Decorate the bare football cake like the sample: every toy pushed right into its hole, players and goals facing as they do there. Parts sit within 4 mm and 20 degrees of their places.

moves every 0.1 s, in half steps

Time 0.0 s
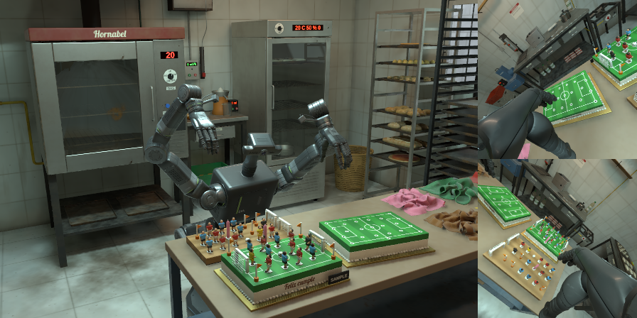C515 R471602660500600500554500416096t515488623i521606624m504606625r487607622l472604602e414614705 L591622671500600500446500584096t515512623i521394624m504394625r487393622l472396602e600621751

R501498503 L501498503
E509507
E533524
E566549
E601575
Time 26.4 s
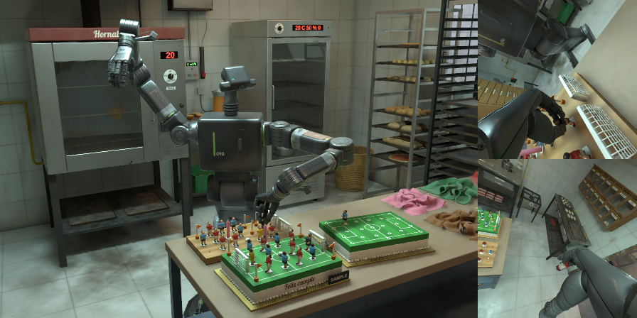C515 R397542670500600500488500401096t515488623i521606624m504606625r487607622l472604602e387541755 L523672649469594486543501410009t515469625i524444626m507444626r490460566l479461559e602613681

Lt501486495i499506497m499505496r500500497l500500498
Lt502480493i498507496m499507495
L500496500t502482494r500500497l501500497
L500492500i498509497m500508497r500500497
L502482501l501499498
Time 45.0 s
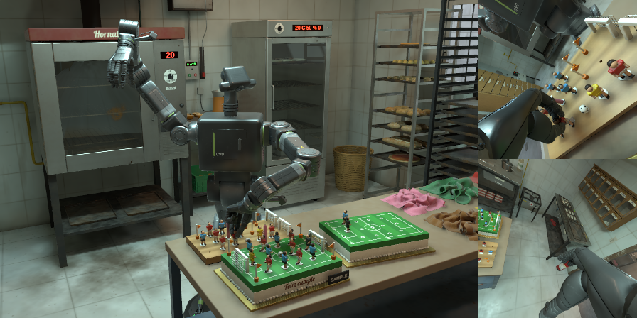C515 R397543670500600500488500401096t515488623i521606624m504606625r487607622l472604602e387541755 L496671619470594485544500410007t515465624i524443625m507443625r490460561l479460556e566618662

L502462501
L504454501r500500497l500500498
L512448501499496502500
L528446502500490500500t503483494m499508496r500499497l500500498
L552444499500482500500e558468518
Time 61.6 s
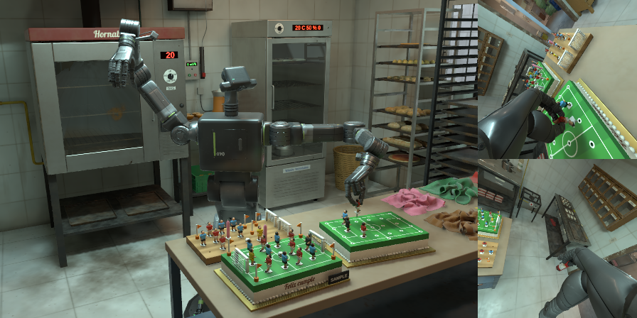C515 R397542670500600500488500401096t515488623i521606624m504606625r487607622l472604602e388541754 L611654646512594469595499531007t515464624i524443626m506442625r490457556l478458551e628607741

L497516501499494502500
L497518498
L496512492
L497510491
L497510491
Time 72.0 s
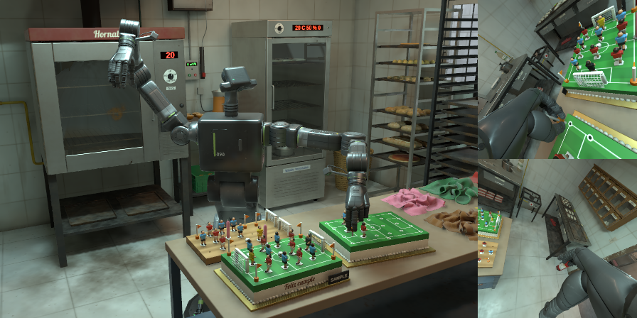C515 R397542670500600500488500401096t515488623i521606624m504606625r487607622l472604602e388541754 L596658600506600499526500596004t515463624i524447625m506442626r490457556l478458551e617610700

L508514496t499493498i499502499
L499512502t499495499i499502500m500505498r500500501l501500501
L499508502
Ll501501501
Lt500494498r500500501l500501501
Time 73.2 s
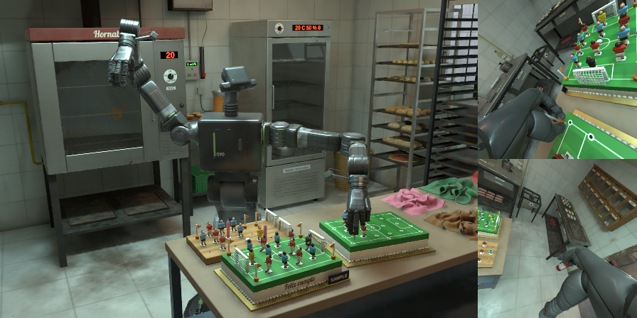C515 R397542670500600500488500401096t515488623i521606624m504606625r487607622l472604602e388541754 L596661600506600498526500596004t515464625i524447626m506442626r490458558l478459553e617611699

hold
L497498501
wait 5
L497502505497500508500
L495504507497500515500t499494498i500501499m500505497
L495508507497500515500
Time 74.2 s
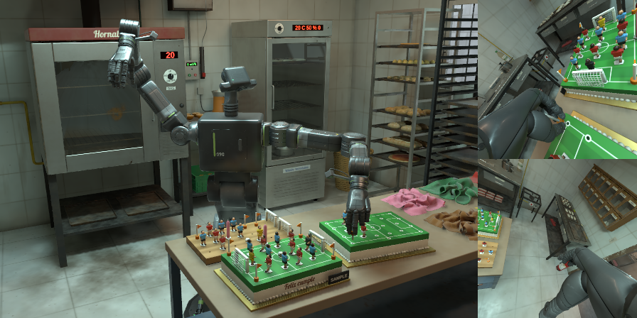C515 R397542670500600500488500401096t515488623i521606624m504606625r487607622l472604602e388541754 L595661601500600497526503596004t515464624i524447625m506443625r490458558l478459553e618612701

L499508502
L499508497
L501508496
L501508496
L502510497
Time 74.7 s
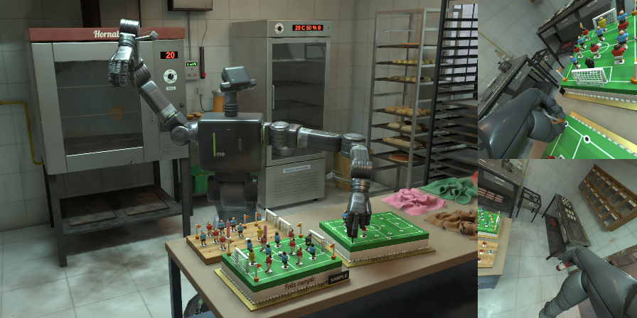C515 R397542670500600500488500401096t515488623i521606624m504606625r487607622l472604602e388541754 L595664600498600497526504596004t515464624i524447625m506442625r490458558l478459553e618613701

L499512497
L498514499
L497516501
L499518502
L499516502
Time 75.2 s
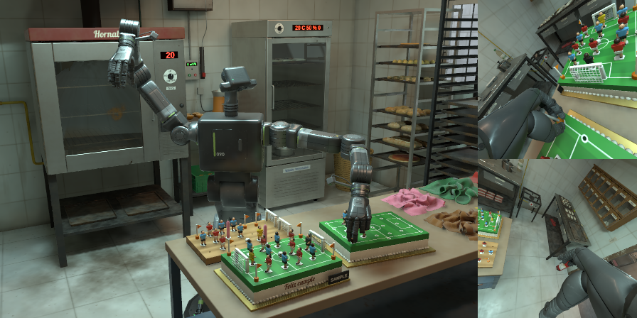C515 R397542670500600500488500401096t515488623i521606624m504606625r487607622l472604602e388541754 L595668600498600496526504596004t515464624i524447625m506442625r490458558l478459553e617614700

L499512502
hold
hold
hold
L498498499t499497499m500503499
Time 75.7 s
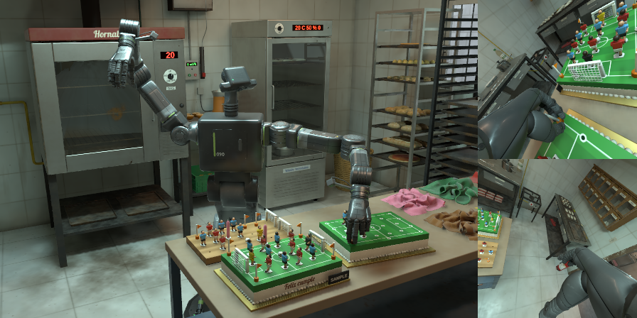C515 R397542670500600500488500401096t515488623i521606624m504606625r487607622l472604602e388541754 L595669600498600496526504596004t515464624i524447625m506442625r490458558l478459553e617614700

L498496499t501500500i500501500m500501500
Lt500501500i500499500m500499500
Lt500502500i500498500m500498500
Lt500502500i500497500m500497500
L499496502t500503500i500496500m500497500
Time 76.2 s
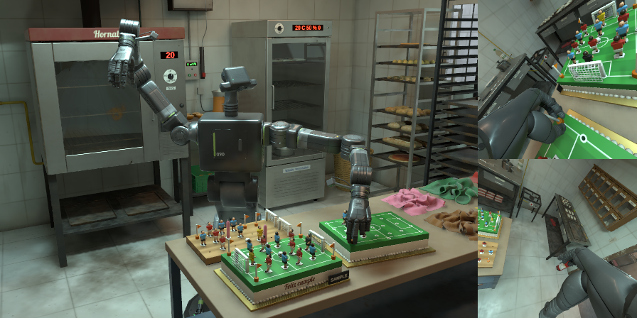C515 R397542670500600500488500401096t515488623i521606624m504606625r487607622l472604602e388541754 L595669600498600496526504596010t515467624i524444625m506439625r490458558l478459553e617614700

L499490502t500508500i500488500m500492500r500501502l500500502
L499484502t500511500i500485500m500489500r500501504l500500503
L497476501m501492500r500500504l500501503
L497472501i499494500r500500504l500500503
L486466503r500500502
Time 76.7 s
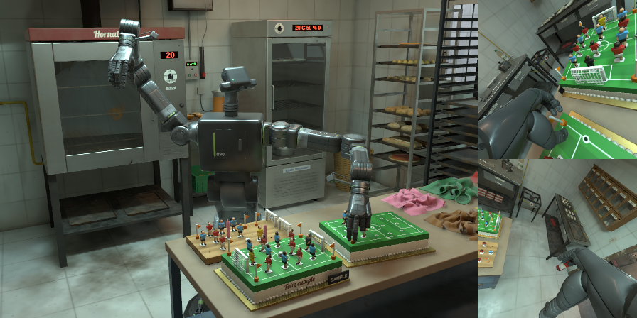C515 R397542670500600500488500401096t515488623i521606624m504606625r487607622l472604602e388541754 L595665600498600496526504596033t515478624i524429625m506429625r490458563l478460557e618613701

L473466508501502498500r500500502l500500502
L447464514501502496500r500500502
L421464523499502494500
L392466530499502494500r500501501l501500501
L374468535500502493500r500501501e491484484
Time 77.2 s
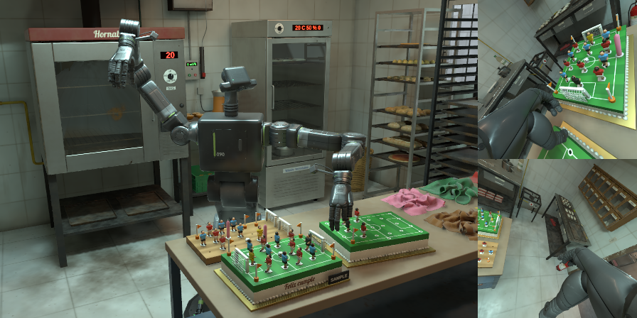C515 R397542670500600500488500401096t515488623i521606624m504606625r487607622l472604602e388541754 L578657605502600496528503596034t515478624i524429625m507429625r490459565l478460559e618611701

L363472537500502493500l501501501
L362476538500502493500
L362484538500502493500
L363488537500502493500
L365496538500502493500
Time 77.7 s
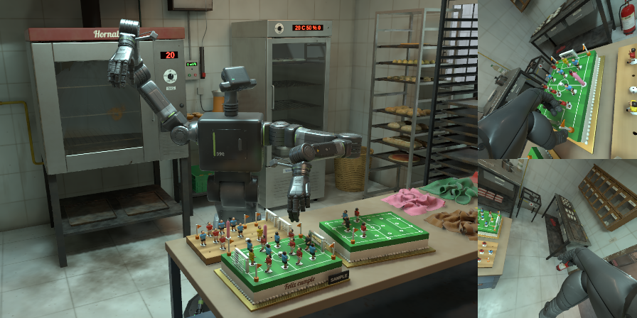C515 R397542670500600500488500401096t515488623i521606624m504606625r487607622l472604602e388541754 L546653614508600496530502596034t515478624i524429625m507429625r490460566l479461559e611609691

L365502538500502493500e437496430
L365510538498502492500e423496425
L366516536498502492500e417498426
L381526535500502493500
L400534528501502496500
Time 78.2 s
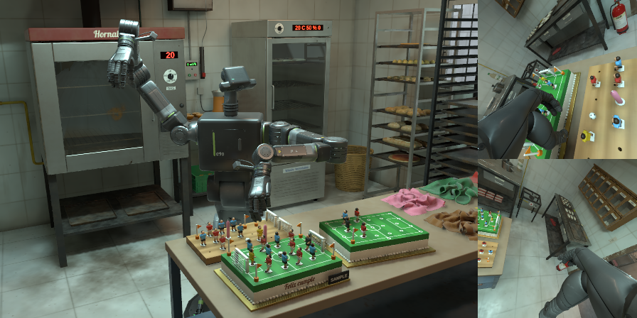C515 R397543670500600500488500401096t515488623i521606624m504606625r487607622l472604602e387541755 L515656622515599495531500595034t515478624i524429625m507429625r490460566l479461559e593610674

L430542520501502496500
L457546514
L483542508
L495536504
L502524501
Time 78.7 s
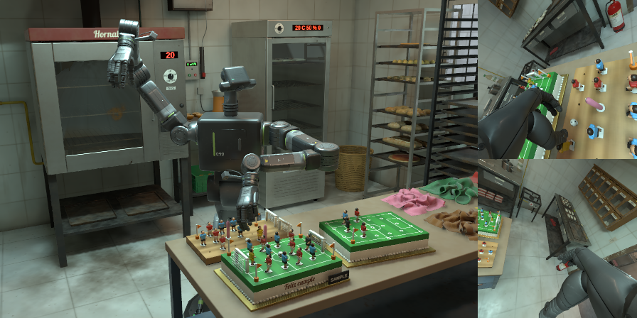C515 R397542670500600500488500401096t515488623i521606624m504606625r487607622l472604602e387541755 L507667625516599495532500595034t515478624i524429625m507429625r490460566l479461559e584615669

L502512501
L502504501
hold
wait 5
L503498499
hold
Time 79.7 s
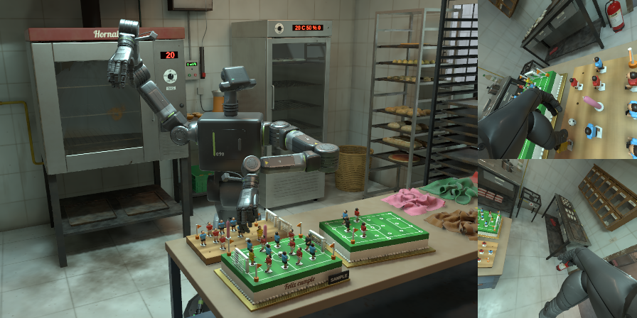C515 R397542670500600500488500401096t515488623i521606624m504606625r487607622l472604602e387541755 L507668624516599495532500595034t515478624i524429625m507429625r490460566l479461559e585616669

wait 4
L502500501
hold
hold
L502498501
L502502501t500497500i500502500m500503500
L502522501t500494500i500505500m500505500
L501546503m500505500e497516501
L501556503t500495500i500505500m500505500
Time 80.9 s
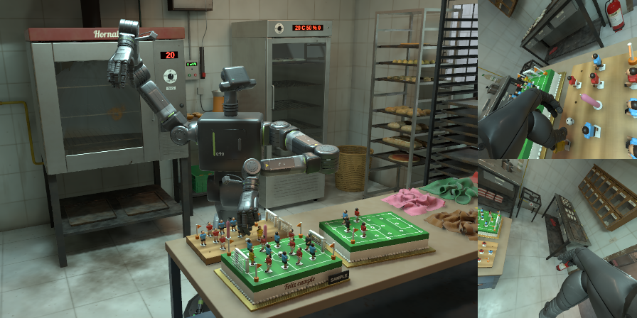C515 R397542670500600500488500401096t515488623i521606624m504606625r487607622l472604602e387541755 L507672625516599495532500595025t515473624i524433625m507433625r490460566l479461559e585618669

L499548502t500495500i500505500m500505500
L499532502i500505500m500505500
L499514502t500496500i500505500m500505500
L502504501t500495500i500505500m500505500
Lt500495500i500505500m500501500
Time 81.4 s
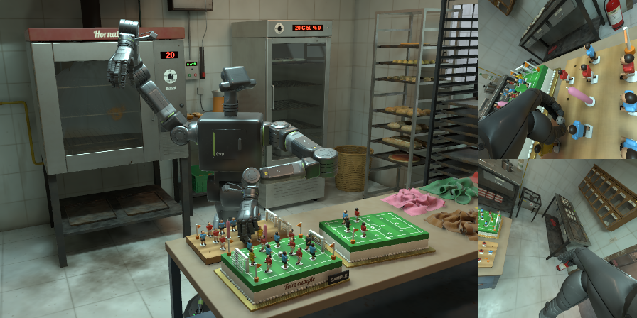C515 R397542670500600500488500401096t515488623i521606624m504606625r487607622l472604602e387541755 L507679625516599495532500595012t515467625i524440626m507440626r490460566l479461559e584621669

Lt500497500i500505500
Lt500496498i500502499m500503498
Lt501493497i499503498m499506497r500500497l500500498
Lt501494498m499505498
Lt500495499r500500497l501500497
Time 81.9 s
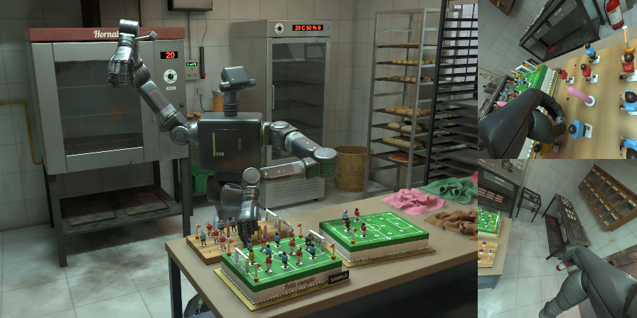C515 R397542670500600500488500401096t515488623i521606624m504606625r487607622l472604602e387541755 L507679625516599495532500595009t516465624i524441625m506441625r490460564l479461558e584621669

Lm500503499r500500497
L502496501r500500497l501499498
L502492501
L502482501r500499498l500499498
L502470501
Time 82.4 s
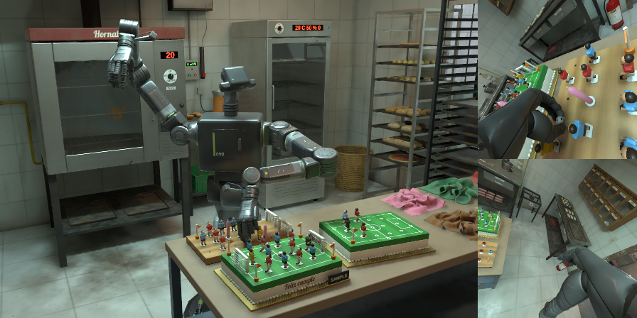C515 R397543670500600500488500401096t515488623i521606624m504606625r487607622l472604602e388541754 L507679625516599495532500595009t516466624i524441625m506441625r490459560l479460555e584621669

L500456500t500494498m500504499r500499498l500500498
L503446502498502499500t499495498m500503499l500500499
L520436502498504499500r499499499
L545434505500508500500e549458524
L584438505502516501500
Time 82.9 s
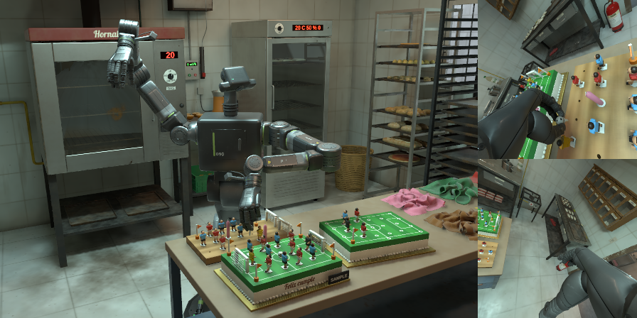C515 R397543670500600500488500401096t515488623i521606624m504606625r487607622l472604602e387541755 L511666625517598494534500594009t515466624i524441625m506442625r490458558l479460553e588614671

L616444507500522500500
L636456511500526500500
L639464513500526500500
L639472510502526501500
L637478509500526500500
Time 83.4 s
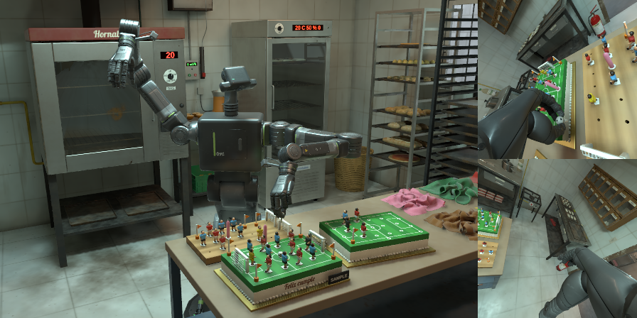C515 R397542670500600500488500401096t515488623i521606624m504606625r487607622l472604602e387541755 L541656627515599491552500585009t515466624i524441625m506442625r490458558l479460553e614609694

L635486508500528500500
L637492509500528500500t500493498r500500499
L637496509500528500500i499503499m500504499l500499499
L637500509501526498500t500492498r500499498
L637504509501526498500i499504499l500499498
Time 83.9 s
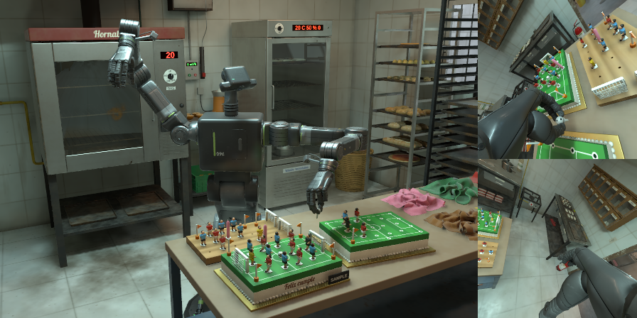C515 R397542670500600500488500401096t515488623i521606624m504606625r487607622l472604602e387541755 L574654629512599488570501572009t515466624i523441625m506442626r490458557l478459552e625608718

L635506508501528498500m500504498
L635508508500528500500
L635510508500528500500t500494498i500503499
L634512510500528500500t500493498
L628512508501528498500t500492498
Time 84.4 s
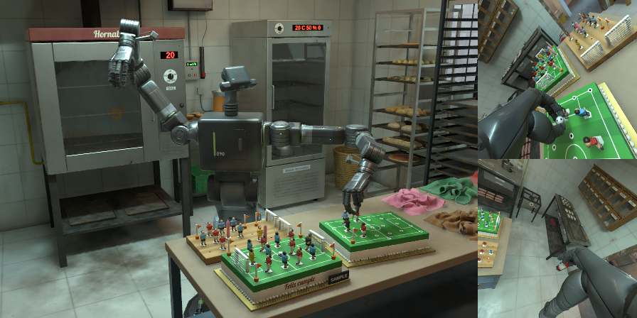C515 R397542670500600500488500401096t515488623i521606624m504606625r487607622l472604602e387541755 L607656632508599486584501554009t515466624i524442625m506442625r490457556l478458551e627608725

L602512507499522497500i499503499
L570512504499514497500
L533512501
L513510499501504498500
L498508499
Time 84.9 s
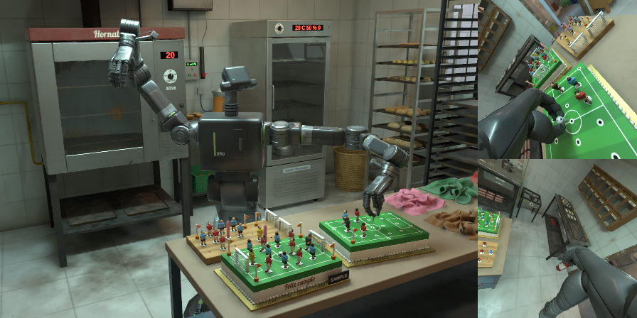C515 R397542670500600500488500401096t515488623i521606624m504606625r487607622l472604602e387541755 L623659633507599485590500544009t515466624i523441625m506442625r490457556l478458551e626608722

L497506501
hold
hold
L498498499
hold
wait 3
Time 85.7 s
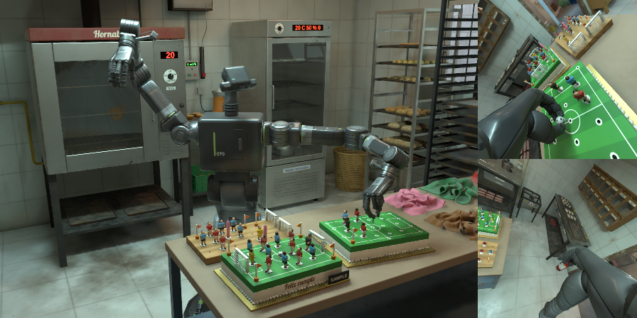C515 R397542670500600500488500401096t515488623i521606624m504606625r487607622l472604602e387541755 L623660633507599485590500544009t515466624i523441625m506442625r490457556l478458551e626609722

L494496498
hold
hold
hold
L498498499
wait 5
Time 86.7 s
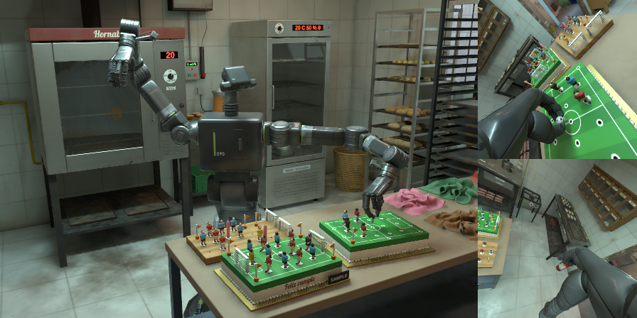C515 R398542670500600500488500401096t515488623i521606624m504606625r487607622l472604602e387541755 L623660632507599485590500544009t515466624i523441625m506442625r490457556l478458551e626609722

L495506504498500492500
L494514505496500485500
L495518504497500486500
L497514498
L498510492
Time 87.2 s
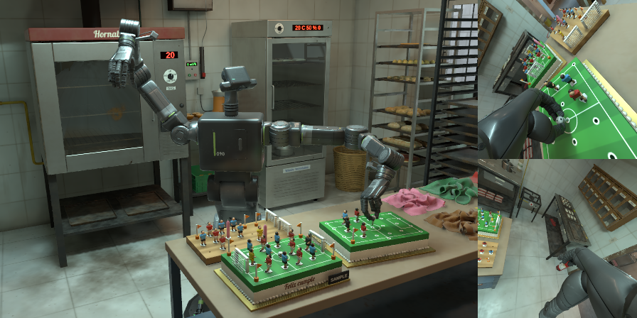C515 R397542670500600500488500401096t515488623i521606624m504606625r487607622l472604602e387541755 L622663633515598484590494544009t515466624i523441625m506442625r490457556l478458551e626608724

L497510491
L497512493
L497514498
L499516502
L499516502
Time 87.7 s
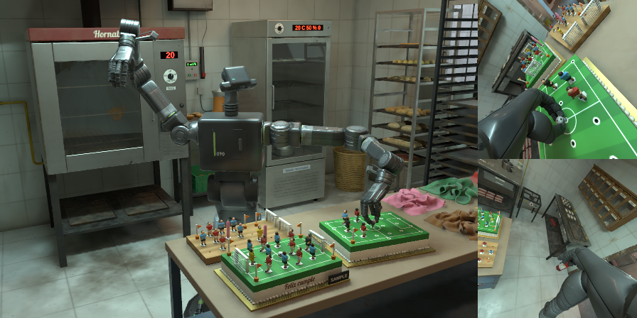C515 R398542670500600500488500401096t515488623i521606624m504606625r487607622l472604602e387541755 L622667632514598484590494544009t515466624i523441625m506442625r490457556l478458551e626609722

L499516502
L497512501t499493498
hold
hold
hold
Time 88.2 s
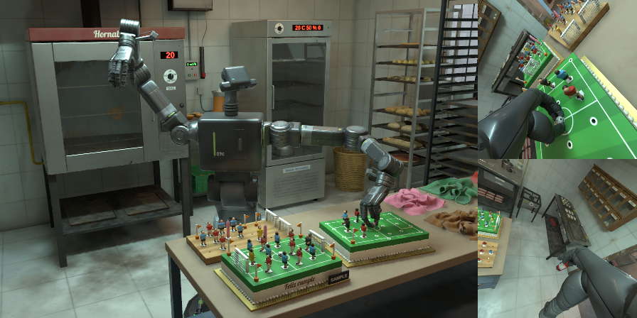C515 R397542670500600500488500401096t515488623i521606624m504606625r487607622l472604602e387541755 L622669632514598483590494544009t515465624i523441625m506442625r490457556l478458551e626609722

L500498500t499495498i500502499m500503498
Lt500498500i500501500m500501500
L500496500t500501500i500499500m500499500
Li500499500m500499500
Lt500502500i500498500m500498500
Lt500503500i500497500m500498500
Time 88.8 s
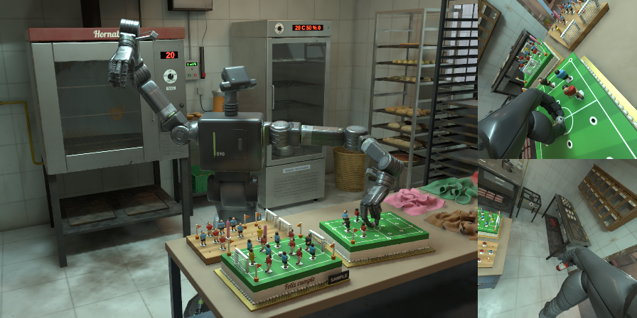C515 R397542670500600500488500401096t515488623i521606624m504606625r487607622l472604602e387541755 L622669632515598484590494544012t515467624i524440625m506439626r490457556l478458551e626609722

L498490499t500506500i500493500m500494500r500501501l500501501
L496482499t500510500i500487500m500488499r500502504
L496470499m500491500r500501504l501502505
L496462499i500495500r500502504l501501504
L487454501500504500500r500501505
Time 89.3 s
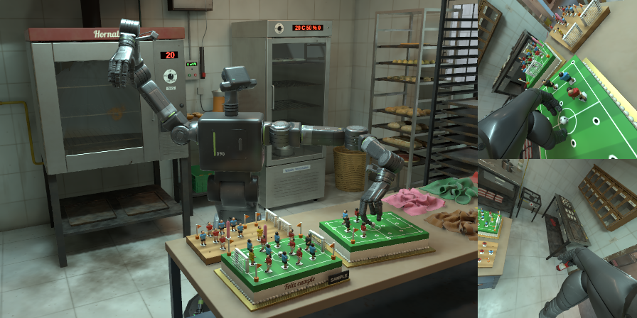C515 R398542670500600500488500401096t515488623i521606624m504606625r487607622l472604602e387541755 L622664632515598483589494544034t514477624i524427625m506428625r490459561l478460555e626609723

L472450505500510500500i500501500r500501505l501501503
L444452510502520501500r500499503
L419454515502530501500r500500502l500501502
L390462522503542502500r500500501l500500502
L373468526505550503500
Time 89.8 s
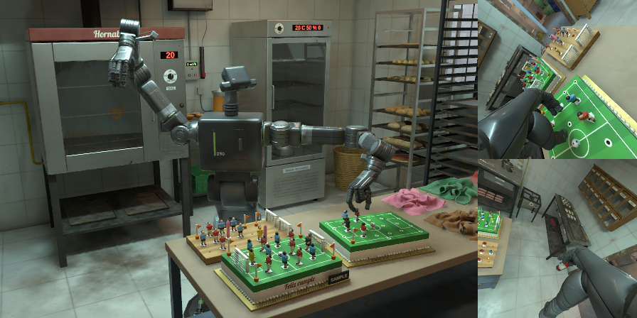C515 R397542670500600500488500401096t515488623i521606624m504606625r487607622l472604602e387541755 L608654635511598482596494527035t514478624i524428625m506428626r490460566l479461558e626608723

L363478527507552505500
L363486527505552503500
L363496527506554502500
L363502527506554502500e480504440
L360508527506554502500
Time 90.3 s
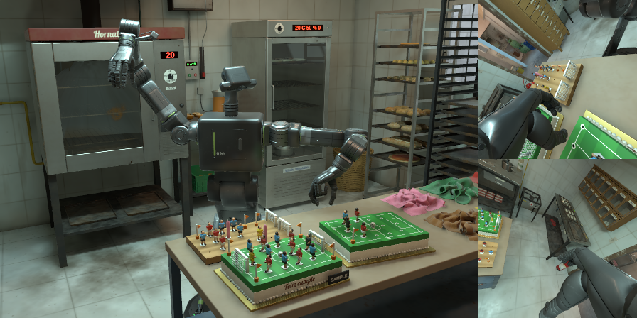C515 R397542670500600500488500401096t515488623i521606624m504606625r487607622l472604602e387541755 L575651642501599484598496482035t514478624i524428625m506428626r490460566l479461559e623609713

L363510527506552502500
L361518528507552500500
L363520527507552500500e449516412
L364522525506552499500e437514405
L364522525506554499500e423512401
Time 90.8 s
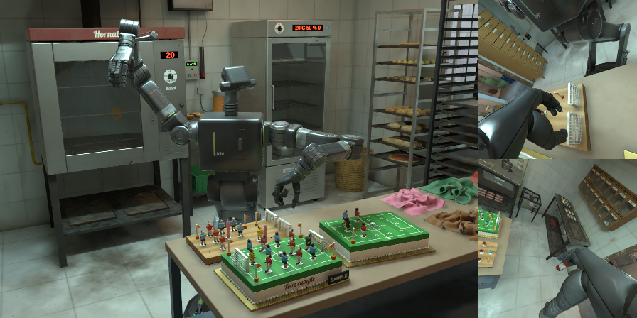C515 R397542670500600500488500401096t515488623i521606624m504606625r487607622l472604602e387541755 L542655649495599490581498442035t514478624i524428625m506428626r490460566l479461559e612612693

L363524527506554499500
L365522526504550501500
L379524524503546499500
L399524520503538499500
L428524516503528499500e430508457
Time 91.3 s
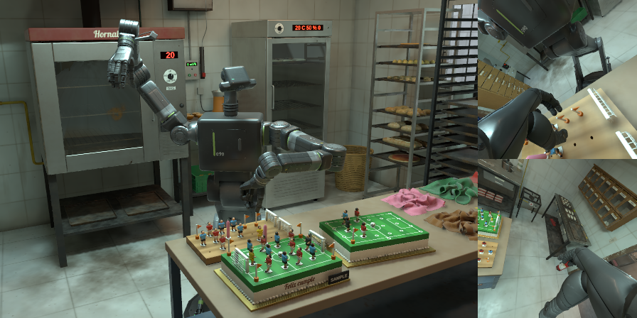C515 R397542670500600500488500401096t515488623i521606624m504606625r487607622l472604602e387541755 L511661655494600496551499414035t514478624i524428625m506428626r490460566l479461559e589617672

L456522511501518498500e452508474
L482516505500508500500e478506490
L496516502e492510497
L502512501
L502508501
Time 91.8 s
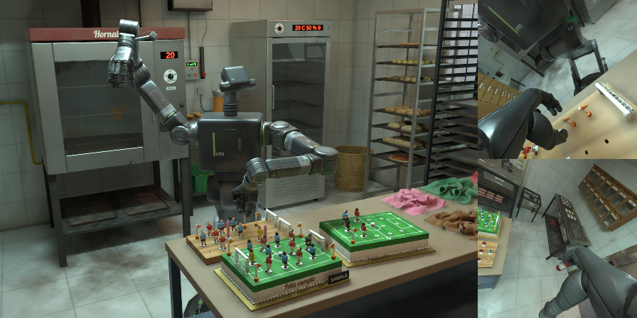C515 R397543670500600500488500401096t515488623i521606624m504606625r487607622l472604602e387541754 L505666656494600497544500410035t514478624i524428625m506428626r490460566l479461559e583619668

L502502501
hold
hold
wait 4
L503500502
hold
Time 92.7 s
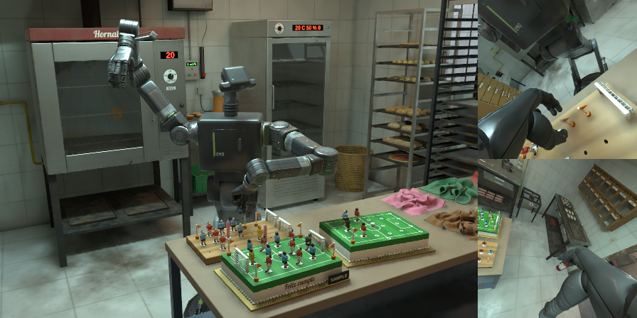C515 R397542670500600500488500401096t515488623i521606624m504606625r487607622l472604602e388541754 L505667656494600497544500410035t514478624i524428625m506428626r490460566l479461559e583619669

L504500501
hold
L502498501
hold
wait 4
L500526500t501495500i500504501m500506500
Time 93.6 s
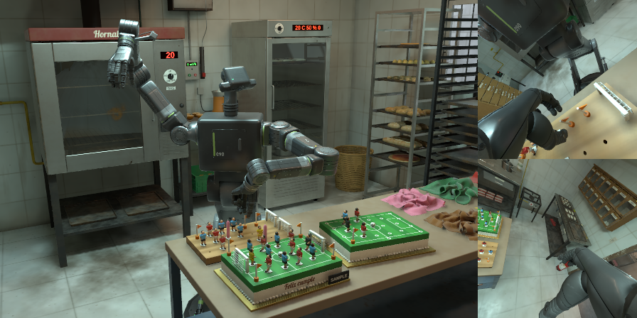C515 R397542670500600500488500401096t515488623i521606624m504606625r487607622l472604602e388541754 L506667656494600497544500410034t514478624i524428625m506428626r490460566l479461559e584619669

L498552499
L500564500i500504500m500506500
L501552498t500496500i500507500m500506500
L503534499t500496500m500506500
L502518501t500496500i500506500m500506500
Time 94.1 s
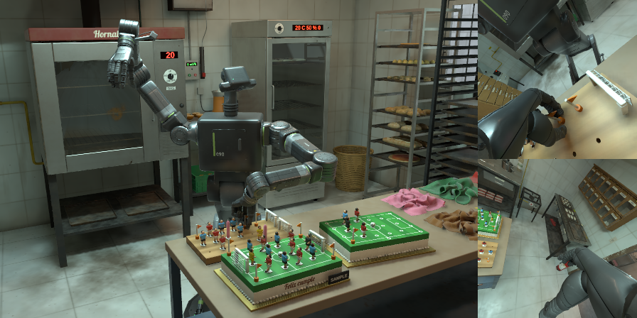C515 R397542670500600500488500401096t515488623i521606624m504606625r487607622l472604602e388541754 L505679656494600497544500410019t515471624i524436626m506438626r490460566l479461559e583625669

Lt500496500i500507500m500506500
Lt500496500i500506500m500506500
Lt500496500i500507499m500501499
Lt500496500i500507499m500500499
Lt500499500i500502499m500502499
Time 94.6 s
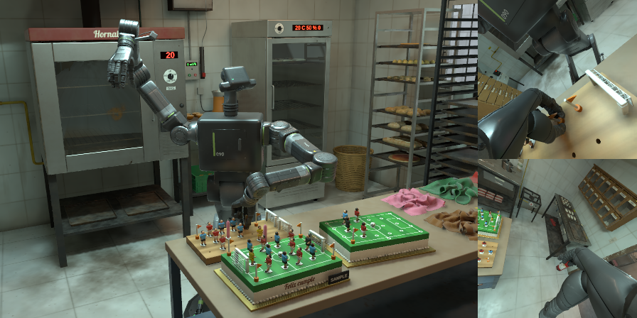C515 R397542670500600500488500401096t515488623i521606624m504606625r487607622l472604602e388541754 L505680656494600497544500410008t515466625i524445626m506442625r490460566l479461559e583626670

Lt500496499i499503499m500505499r500500499
Lt501495498m500506498r500500497l500500498
Ll501500497
Lr500500497
Lt500495498i499504498r500500497l501499497
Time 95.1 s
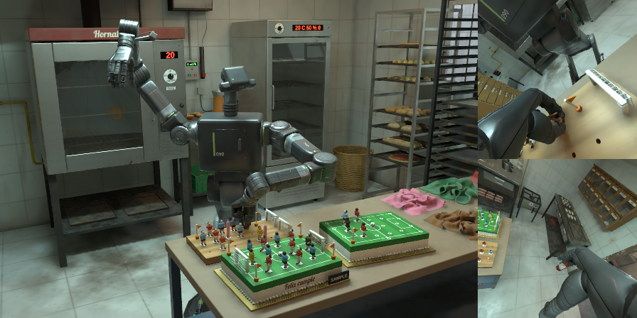C515 R397542670500600500488500401096t515488623i521606624m504606625r487607622l472604602e388541754 L505680656494600497544500410007t516465624i524444626m507443626r490460563l479461557e583626670

L501496498t500494498r500500497
L501494498t500493498i499505498m499505498r500500497l500500498
L501484498r500500497l500500498
L502472501l500500498e502480497
L502460501r500499498l500499498
